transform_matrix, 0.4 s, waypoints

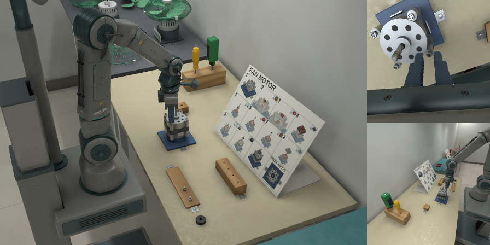R 359 112 132, 0 0 -100, -34 -94 -1, 15. Base. Camera -139 -1171 1112, 32 74 -59, 92 -40 -1
matrix: 0.942 -0.336 0.002 0.359 -0.336 -0.942 0.005 0.112 0.000 -0.005 -1.000 0.132; gripper: 0.015
base: 0.000 0.000 0.000

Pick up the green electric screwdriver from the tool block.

matrix: 0.941 -0.337 0.002 0.359 -0.337 -0.941 0.005 0.111 0.000 -0.005 -1.000 0.197
